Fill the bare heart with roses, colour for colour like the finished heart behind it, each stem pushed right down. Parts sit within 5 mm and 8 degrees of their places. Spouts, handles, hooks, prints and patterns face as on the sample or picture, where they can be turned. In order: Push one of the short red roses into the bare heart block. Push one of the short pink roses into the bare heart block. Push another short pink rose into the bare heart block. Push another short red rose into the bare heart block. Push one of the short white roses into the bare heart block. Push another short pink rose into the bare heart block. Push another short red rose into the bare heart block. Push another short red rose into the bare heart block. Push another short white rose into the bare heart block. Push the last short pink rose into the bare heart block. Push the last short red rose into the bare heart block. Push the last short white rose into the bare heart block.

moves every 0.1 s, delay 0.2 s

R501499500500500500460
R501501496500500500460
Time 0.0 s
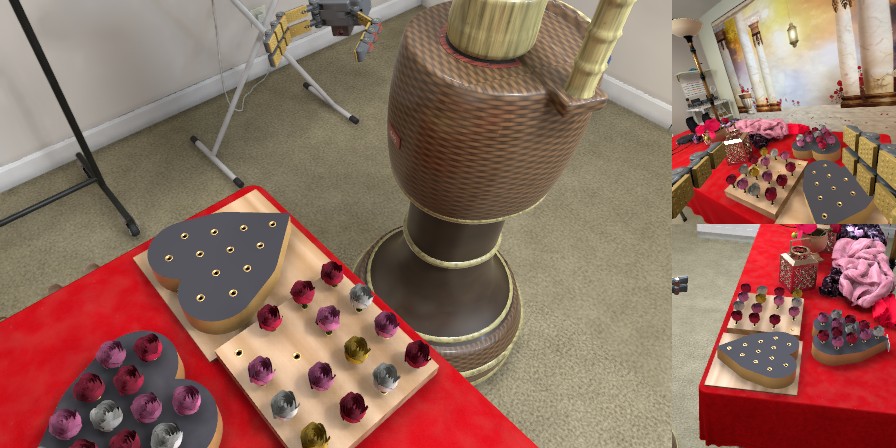C550 R491608425471507405406516530132e515498489

R500505490500500500460
R497511481501500500500
R495518471503500500500
R494523463506501500460
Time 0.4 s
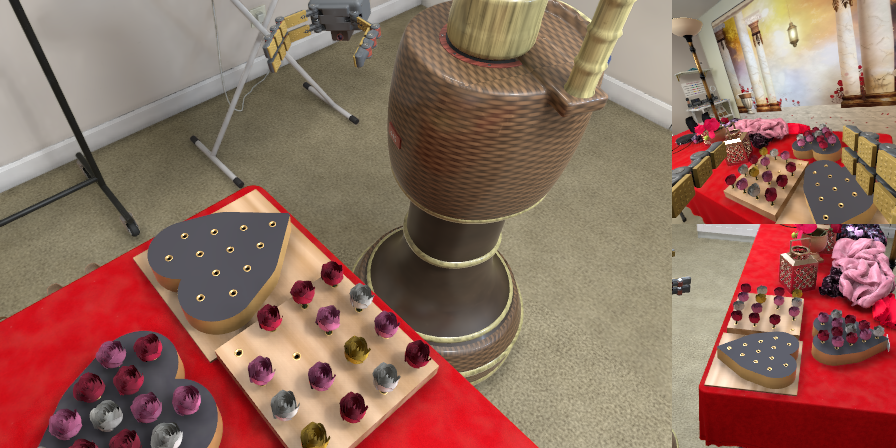C550 R491609422471507405406517530129e513500488

R495526459509501500460
R495526458512501500460
R494526458514501499460
R493526458515502499460
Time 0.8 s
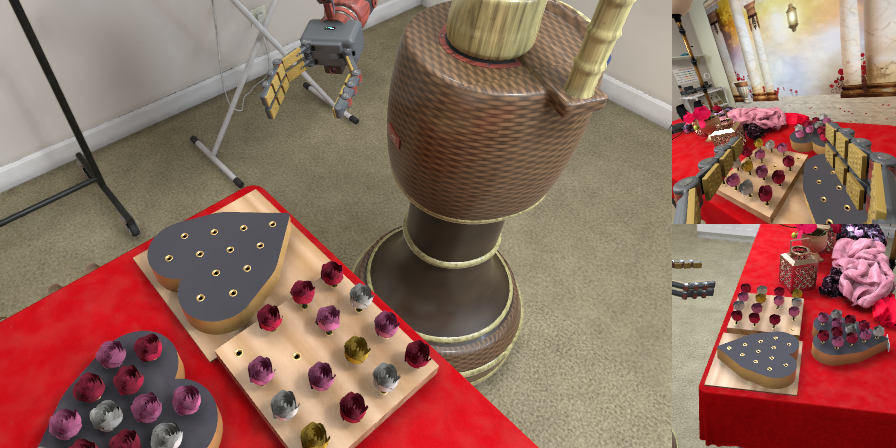C550 R488618409471514405406515531101e506504474

R493527458515502500465
R493527458515501500500
R493527458515501499500
R493527458514502499500
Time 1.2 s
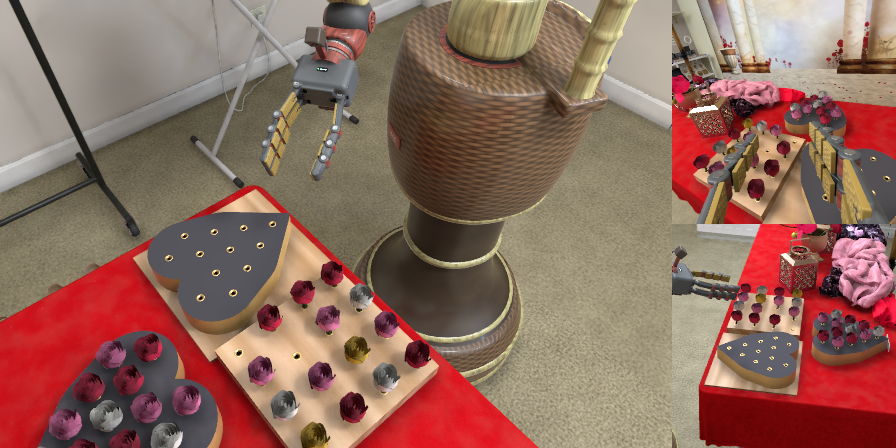C550 R485632388470535411407508535059e508503453

R493527459513502500500
R493526462511501500500
R493525465508500500500
R494521472
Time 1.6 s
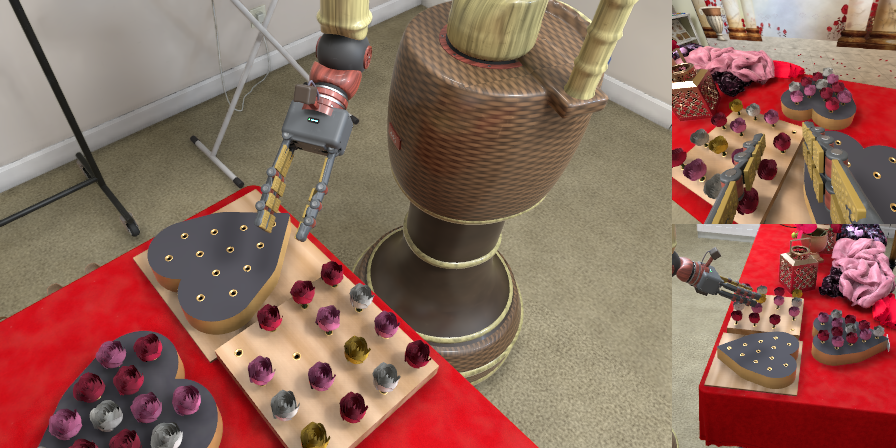C550 R482644370469551420407502537047e513504434

R496515481502501500500
R498507491
hold
hold
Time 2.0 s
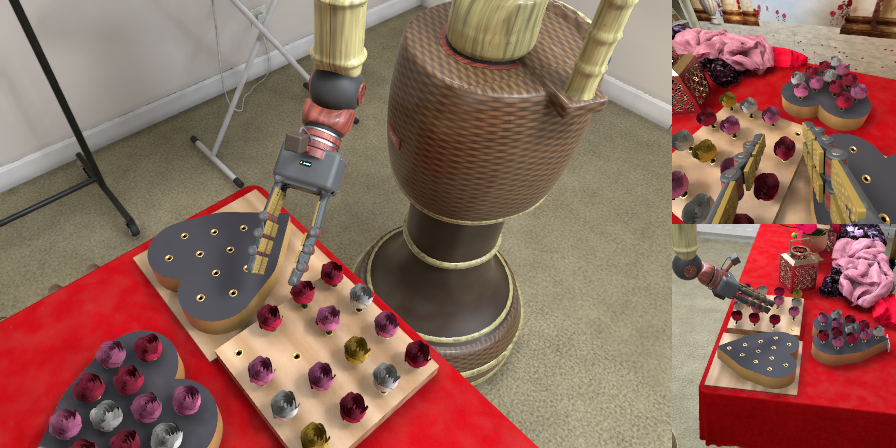C550 R479652360469556423407500537047e513510422

hold
hold
hold
hold
R501497502
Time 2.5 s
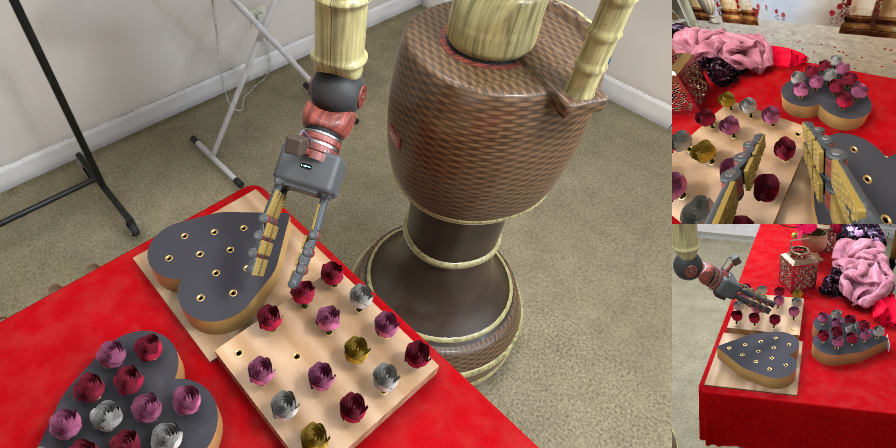C550 R479653359469556423407500538047e514511422

hold
hold
hold
R499502498
R499506495
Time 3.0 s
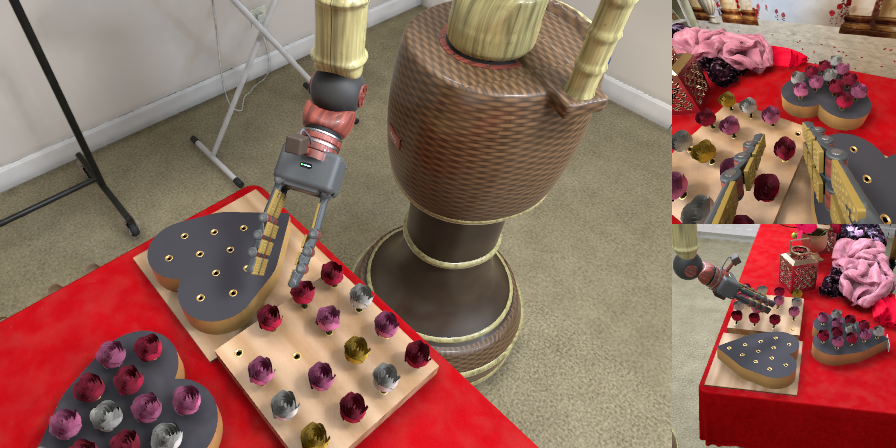C550 R479653359469556423407500538047e514510422

R498510492
R498512492
R498511495
R500508499
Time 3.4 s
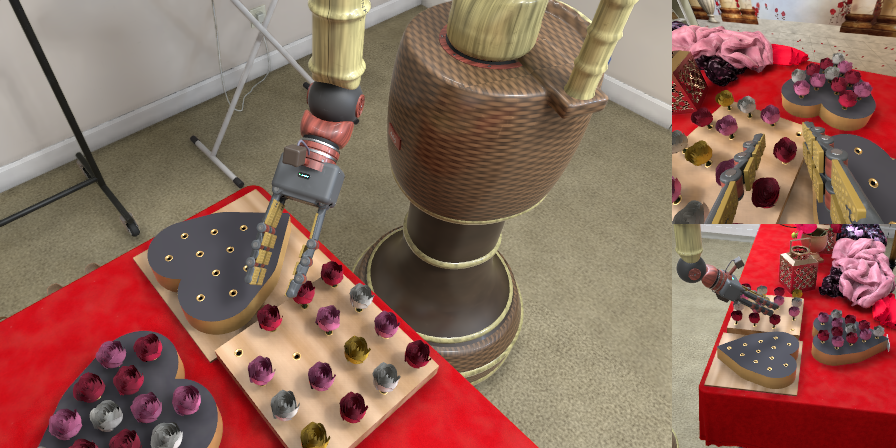C550 R478656356469556423407500538047e513513419

R500503501
hold
hold
hold
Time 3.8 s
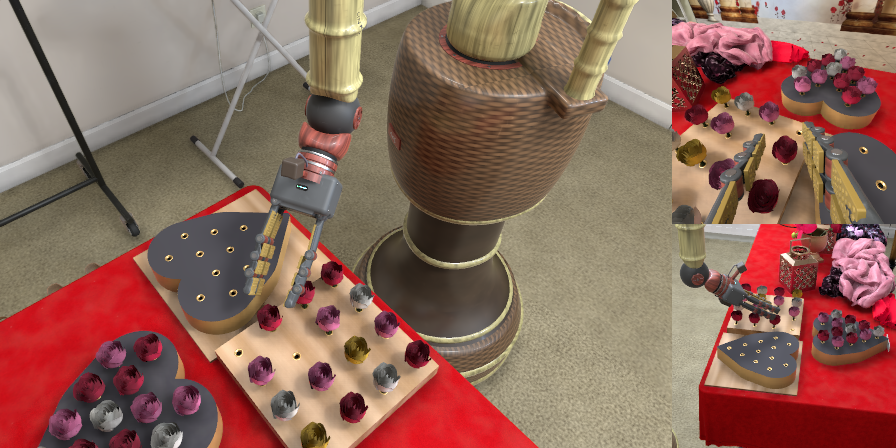C550 R478660355469556423407500538047e511517417

R500504498
R499509495
R498513494
R497513494500500500478
R499512497
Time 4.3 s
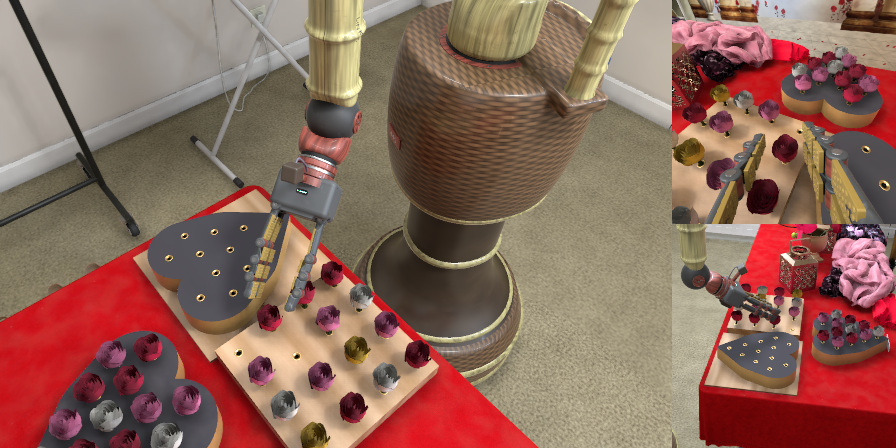C550 R477662354469556424407500538047e510519416

R500508498
R501504500
R500501500
R500499501
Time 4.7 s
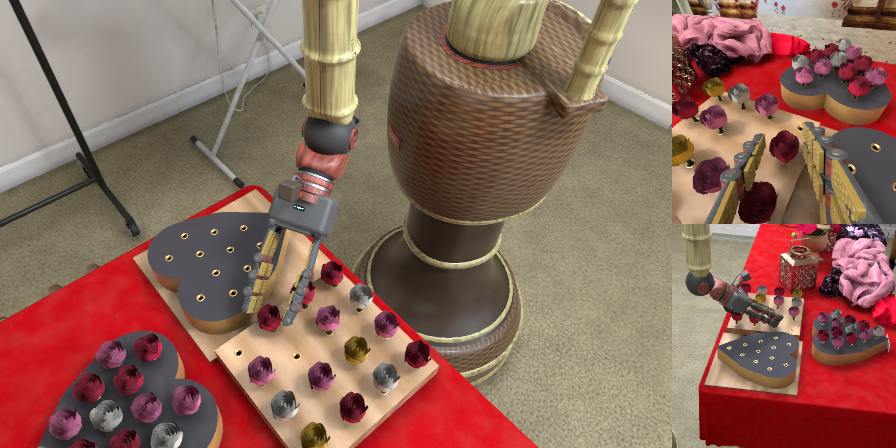C550 R477668352469556424407500538047e508525413

hold
hold
hold
hold
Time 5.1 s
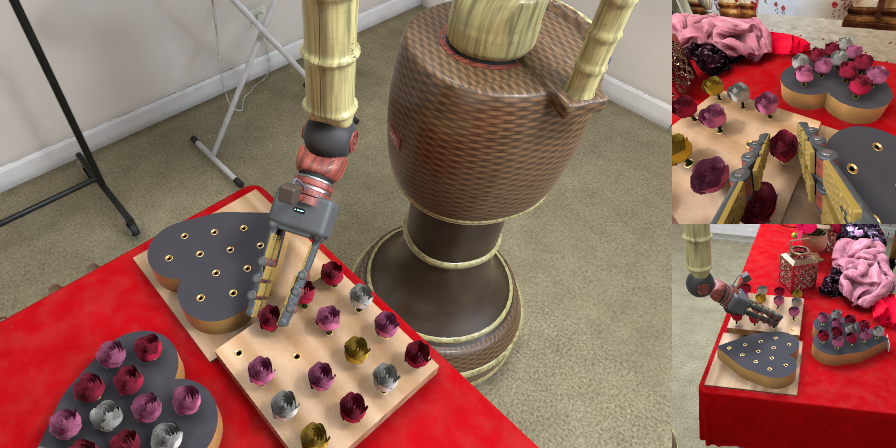C550 R476668352469556424407500538033e508525413

hold
R501491501
R500484502500500500493
R499477502500500500504
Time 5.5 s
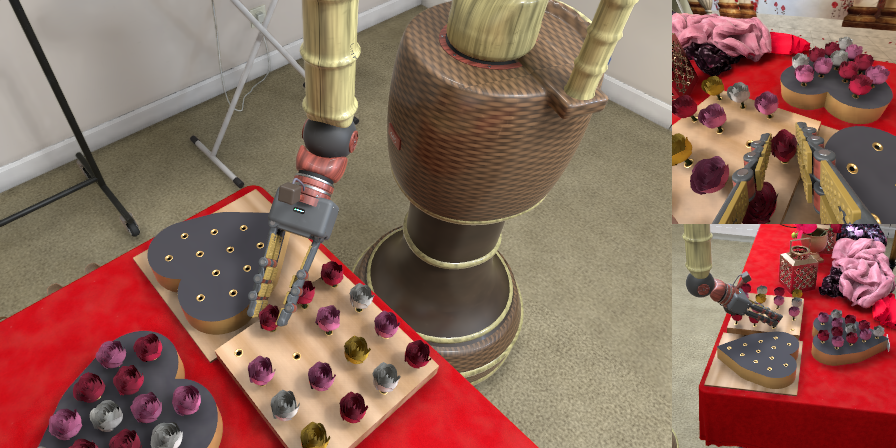C550 R476668352469556424407500538030e508525413

R496475503
R485476507500502500500
R472479511500504500500
R461483516499508500500
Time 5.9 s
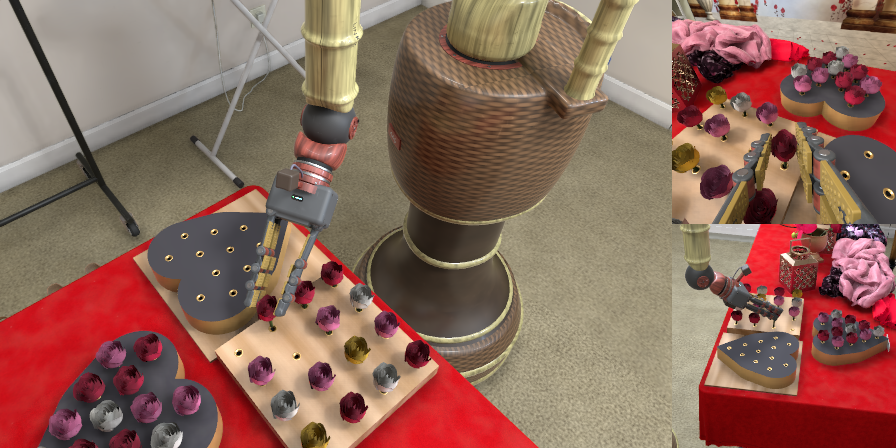C550 R476662352469557424408500538030e511518416

R456486518499510500500
R457492518500510501500
R461496516500508501500
R473503512500505501500
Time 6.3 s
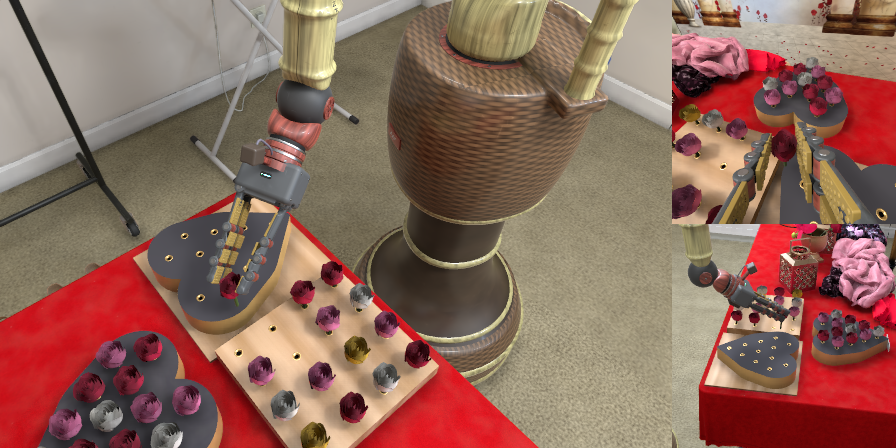C550 R461654358462556427412501547030e508513423

R485506508
R494504504
hold
R501499501
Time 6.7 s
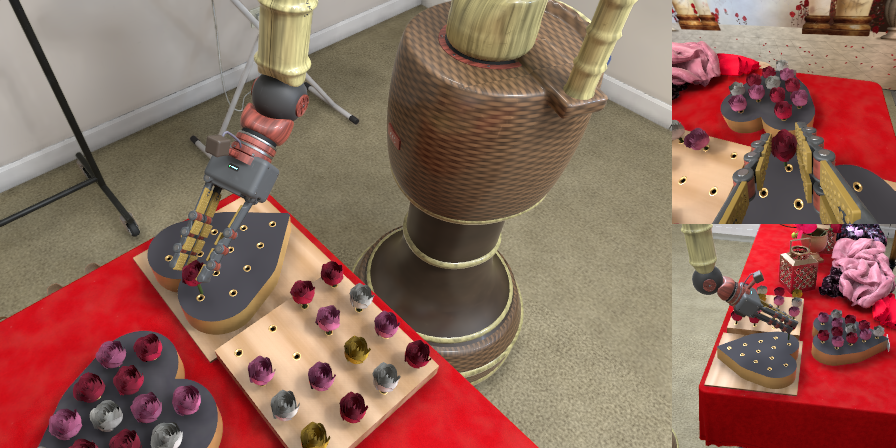C550 R448655363456556430415500553030e503515426

hold
hold
R501501501
R501504501500500501500
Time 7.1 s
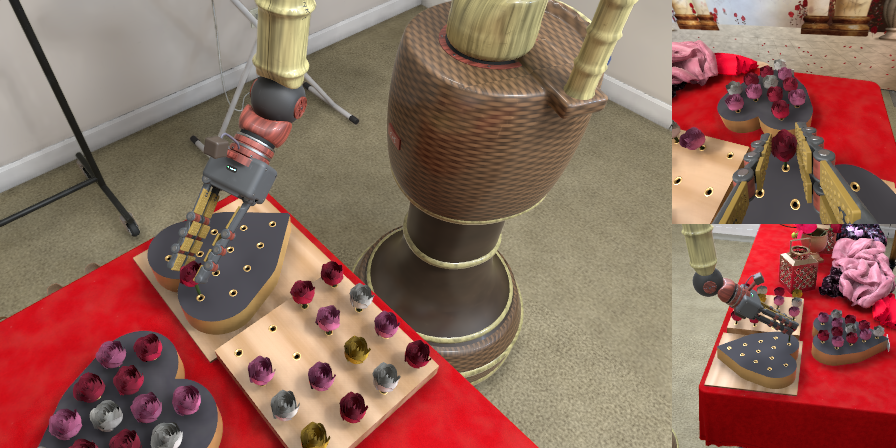C550 R448656363456556430415500553030e503516426

R501508501
R501510501
R500510501
R501508502
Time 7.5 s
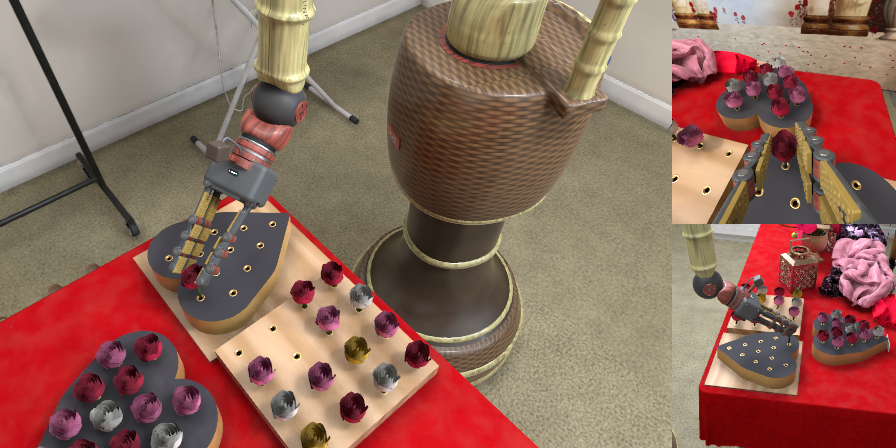C550 R448658363455555430415499553030e502518425

R501504501
hold
R501499501
hold
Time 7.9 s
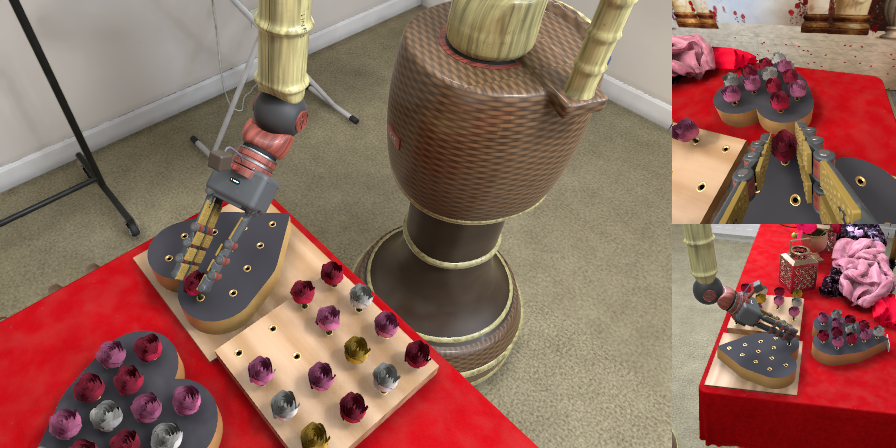C550 R448662363455555430415499553030e500522424

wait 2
R500503502
R500507502
R500509502
R501508501
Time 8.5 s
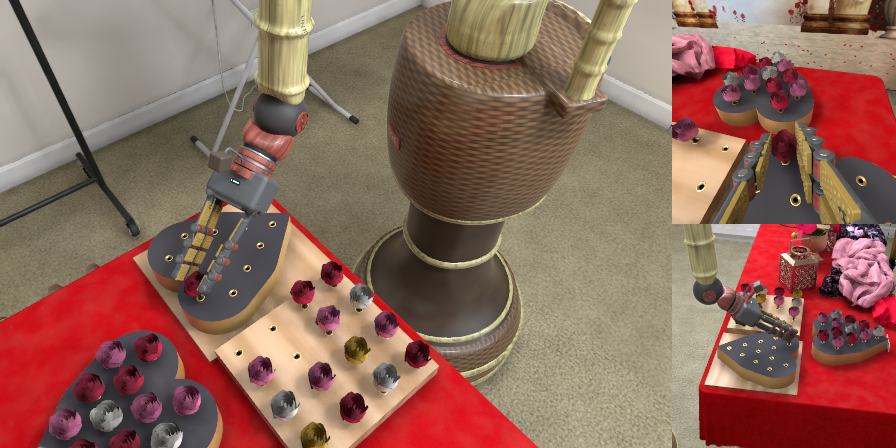C550 R448662363455555430415499553030e500522424

R501505501
R501504501500501500510
R501503501
R501502501501500499500
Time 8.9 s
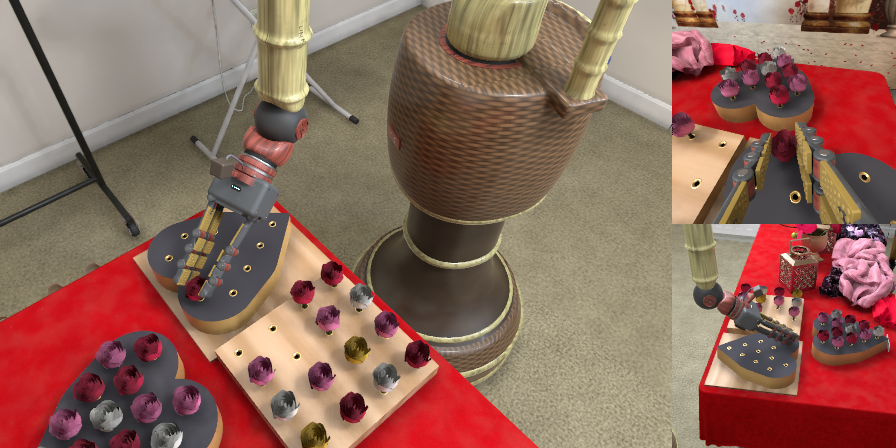C550 R448665363455555429415499553030e499525423

R501501501
hold
hold
hold
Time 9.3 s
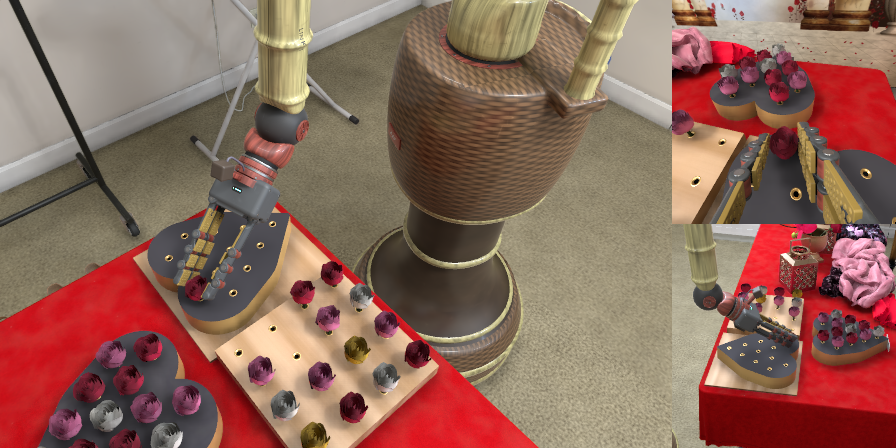C550 R448667363455555430416500554035e498526423

hold
hold
hold
R502491503
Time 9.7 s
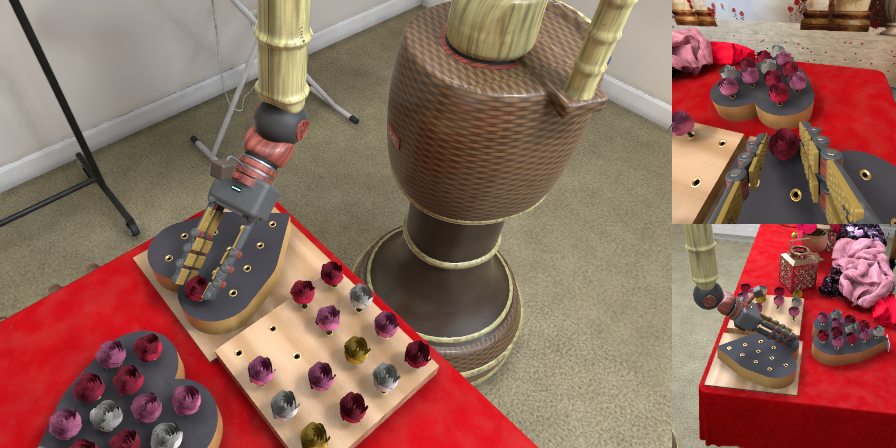C550 R448666363455556430416499554040e499525423

R504481505
R509468506500499500500
R517461504500497500500
R527462497500495500500
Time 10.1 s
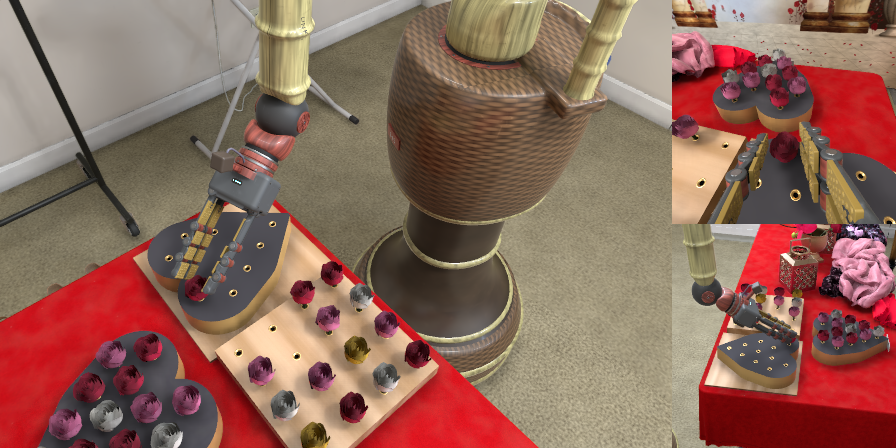C550 R449663364455555430416499554040e500522424

R536469488500492500507
R542481478500490500500
R545492472500488500500
R546502469500488499500
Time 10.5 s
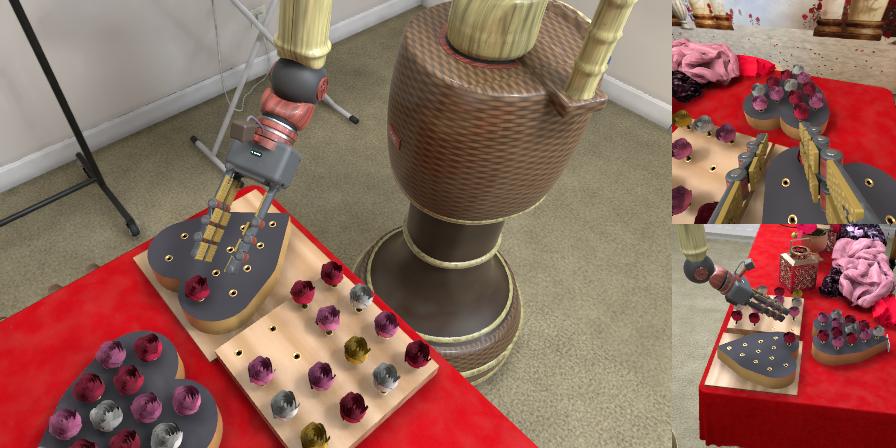C550 R461648361461556427411499546040e510509427

R544508469500488499500
R543513468499488499500
R542516468499488499500
R539518469500491500500
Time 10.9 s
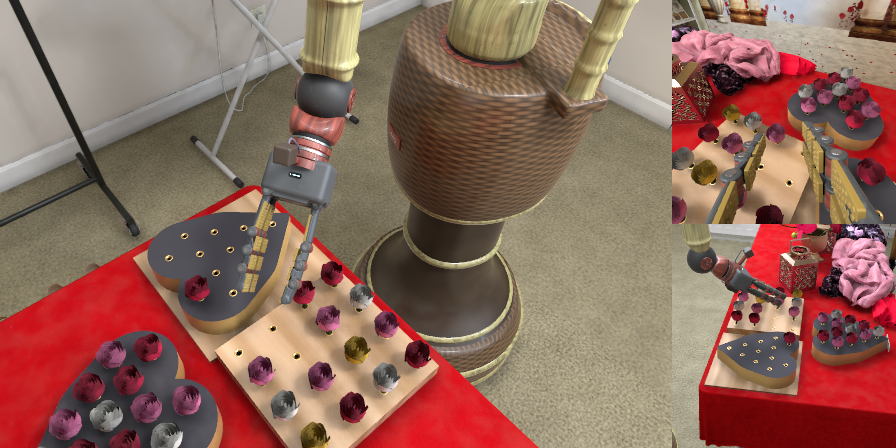C550 R479650348474557422405499531047e517508420

R534518472500494500500
R525515479499496500500
R515512487
R506506495
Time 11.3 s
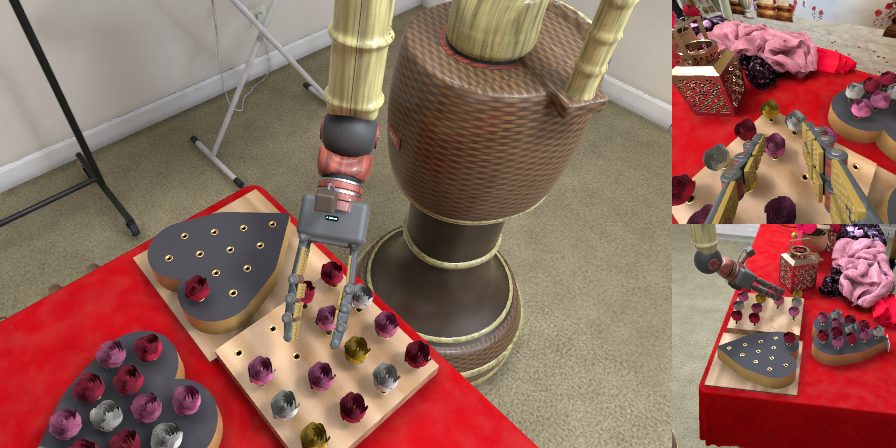C550 R493657336482557420402499521047e521515409

hold
R500497501500500500500
hold
hold
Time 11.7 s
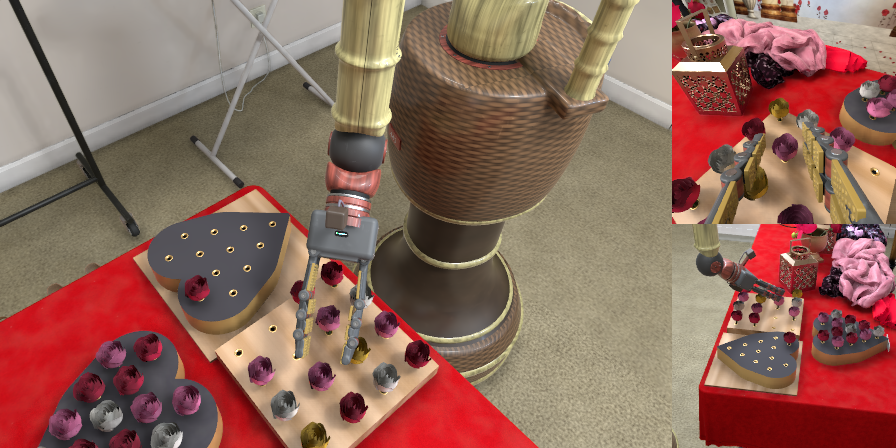C550 R497660333484556419402500519047e522519405

R500503497501500500500
R499508493
R499512492502500499500
R499513493502500499481
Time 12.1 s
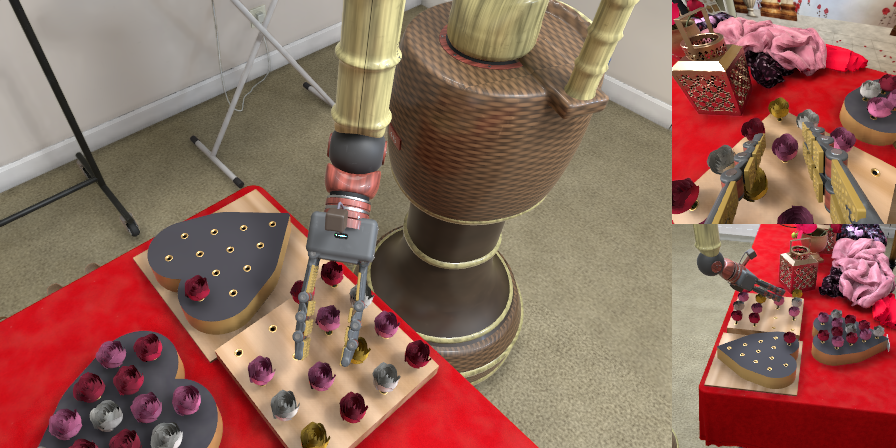C550 R496661331484557419402500519047e522519405

R499510495
R500508499
R500504500
hold
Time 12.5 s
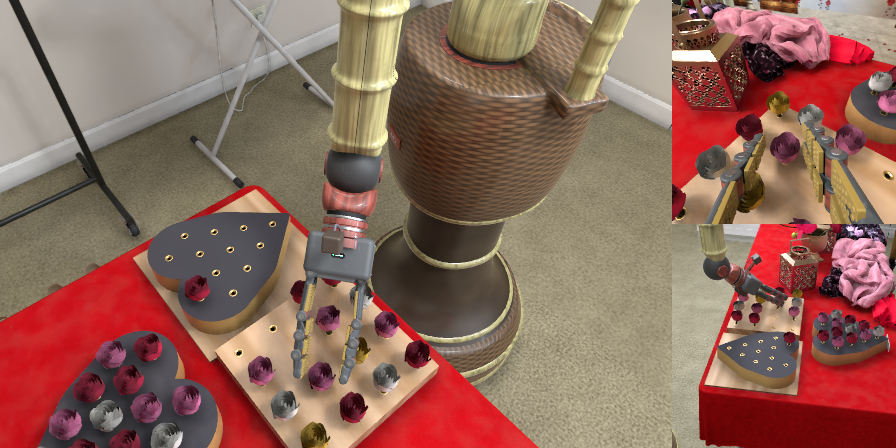C550 R496667328485559421402500519047e521523401

hold
hold
Re497500493
hold
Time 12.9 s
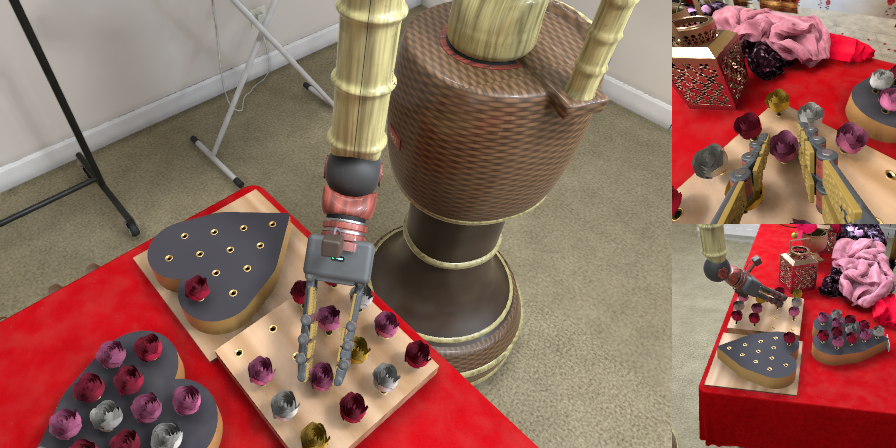C550 R496668328484559421402500519033e520525400

hold
R501490501
R500481501
R497475503
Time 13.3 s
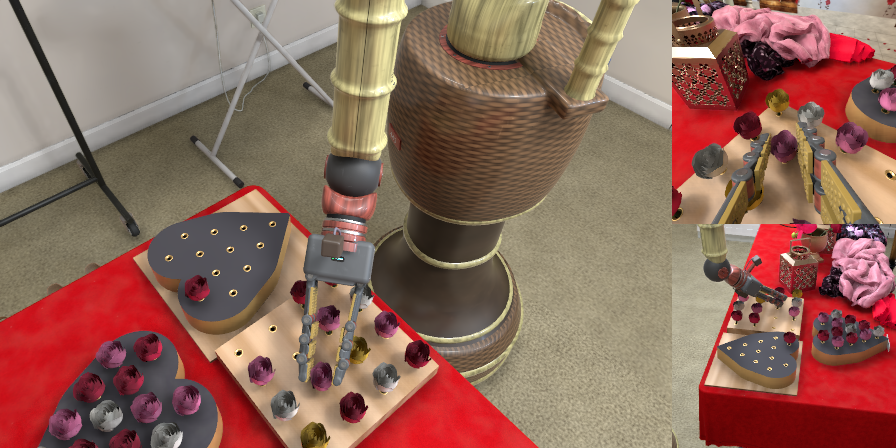C550 R496668328484559421402500519031e520525400

R493476509
R483479519500503500500
R472482529500506500500
R465486537499510501500
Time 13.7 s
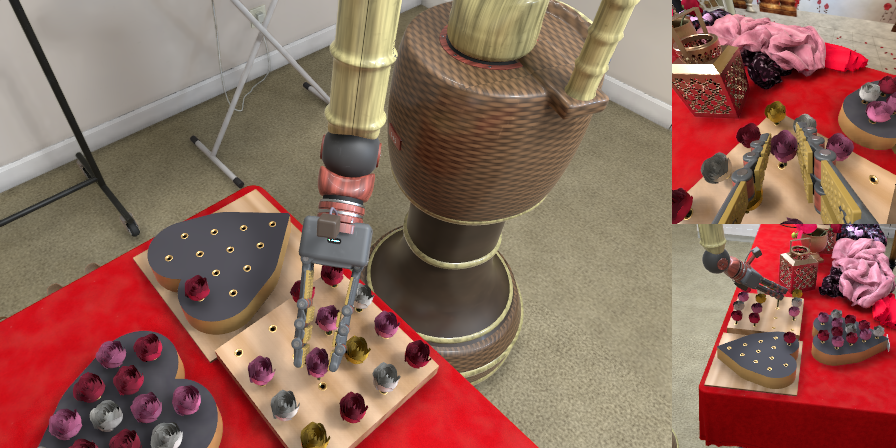C550 R494659330484559421402500520031e521518404

R462488541499513501500
R461491543498515501500
R461493543499515501500
R462497542499513501500
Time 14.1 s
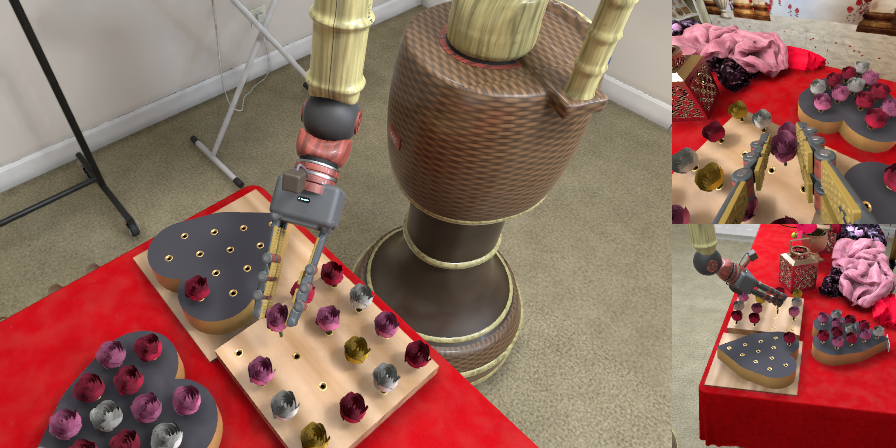C550 R479654346472558423406500534031e517512414

R464500538499510501500
R474505529500506500500
R484507518
R493504508
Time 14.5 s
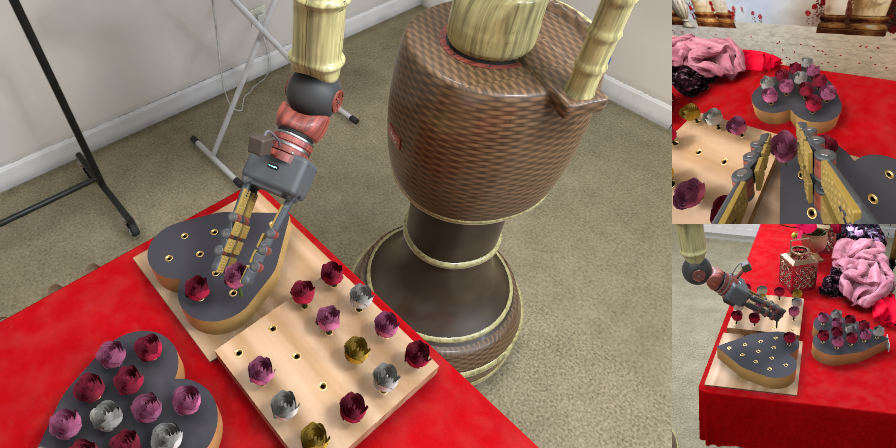C550 R465653360460556427412500548031e511512423

Re492504498
hold
R501498501
hold
